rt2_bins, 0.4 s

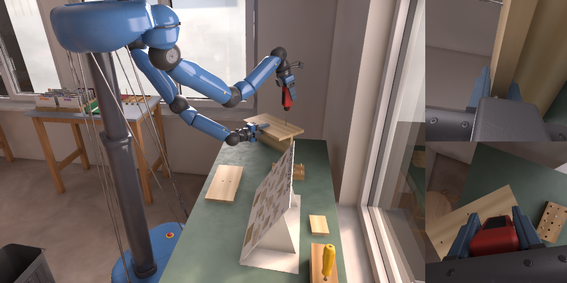R 724 -143 1119, 33 -7 -94, -19 -98 0, 46. L 647 -52 933, 100 8 -1, -1 -1 -100, 19. Base. Camera -265 -1304 1648, 38 81 -46, 89 -45 -6

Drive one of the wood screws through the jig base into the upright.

0 128 128 121 128 128 128 157 128 128 128 128 128 128 255 128 128 128
